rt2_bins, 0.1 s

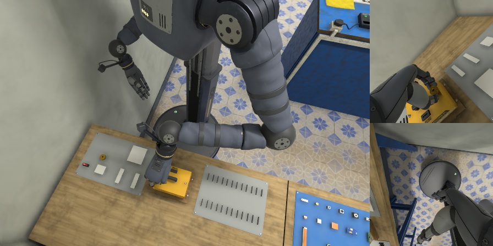R 174 -112 71, 9 92 -37, -8 -36 -93, 96, tips 15 -12 123, 21 106 124, 4 106 125, -13 107 122, -28 104 102. L 391 211 102, 0 1 -100, -97 -26 0, 16, tips 16 -28 124, 24 -59 126, 6 -59 125, -10 -40 62, -21 -40 56. Base. Camera 424 392 847, -31 -30 -90, -68 73 -1

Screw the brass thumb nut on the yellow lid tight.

0 128 128 128 128 128 128 0 128 128 128 128 128 128 128 128 128 128 128 128 128 128 128 128 128 128 129 128 86 253 128 128 128 128 128 128 128 129 127 128 128 127 128 128 128 128 128 128
